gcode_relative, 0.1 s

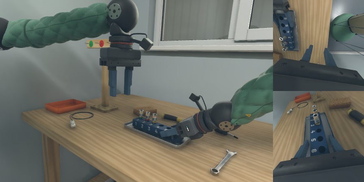R 518 -468 27, 54 67 -51, 78 -63 0, 67. L 407 -295 187, 0 0 -100, -67 74 0, 38. Camera -78 -356 282, 98 3 -18, 4 -100 5

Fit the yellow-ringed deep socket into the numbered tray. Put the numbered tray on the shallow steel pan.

T1 G91 G1 X-4.2 Y-5.1 Z12.3
